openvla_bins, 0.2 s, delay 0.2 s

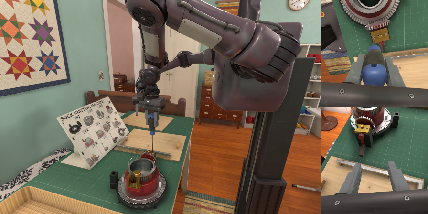R -110 38 953, 4 85 -52, -100 1 -6, 44. L -37 71 731, 0 94 33, -87 -16 47, 33. Base. Camera 560, 0 -95 -32

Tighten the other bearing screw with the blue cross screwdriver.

128 128 128 128 128 128 102 128 127 128 128 133 129 0 128 128 128
